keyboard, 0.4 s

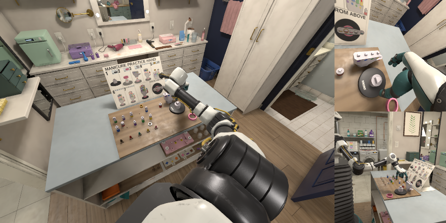R 83 531 659, 0 100 -1, 33 1 94, 76, tips 15 1 124, 24 90 125, 6 94 125, -10 40 66, -21 39 60. Base. Head -48 46. Camera 677, 1 73 68, 100 -1 0

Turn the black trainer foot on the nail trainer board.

> d1 f51 s1 x20 thumb 0 8 0 index 0 -4 0 middle 0 -7 0
